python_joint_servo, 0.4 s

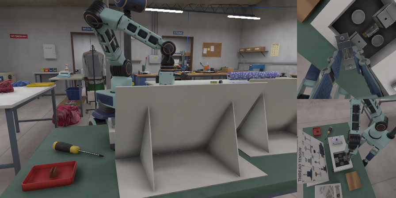R joints 64 47 80 123 -55 62 13, 416 -18 97, 0 0 -100, 54 -84 0, 29. Torso joints 358. Base. Camera 960 -654 318, -71 68 -20, 69 72 0
arm.servo_j([1.124, 0.812, 1.403, 2.150, -0.952, 1.075, 0.227])
arm.gripper.move(0.029)
torso.move(0.358)
base.move(0.000, 0.000, 0.000)

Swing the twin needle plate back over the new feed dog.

arm.servo_j([1.133, 0.806, 1.419, 2.144, -0.938, 1.088, 0.227])
arm.gripper.move(0.000)
